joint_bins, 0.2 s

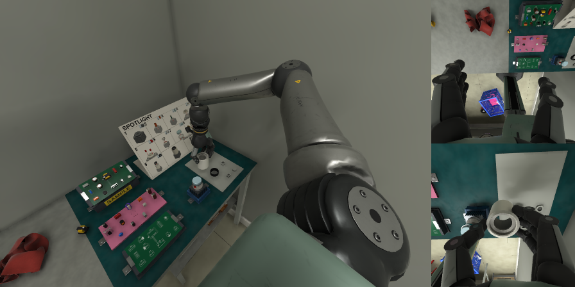R joints 113 54 -124 96 -73 11 -149, 537 -381 145, 1 0 -100, 15 -99 0, 52, tips 0 -36 145, 23 24 146, 0 34 146, -23 26 147. L joints 150 5 -145 70 -83 69 -144, 564 176 503, 0 0 -100, 0 -100 0, 126, tips 0 76 145, 23 -74 147, 0 -74 147, -23 -74 147. Torso joints 744. Base. Head -44 41. Camera 116 -61 679, 54 -53 -65, -69 -72 0

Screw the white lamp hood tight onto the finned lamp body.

141 128 129 157 123 130 116 75 128 128 128 128 128 128 128 128 128 128 128 128 128 128 128 128 128 128 128 255 128 128 128 128 128 128 128 128 128 128 128 128 128 128 128 128 128 128
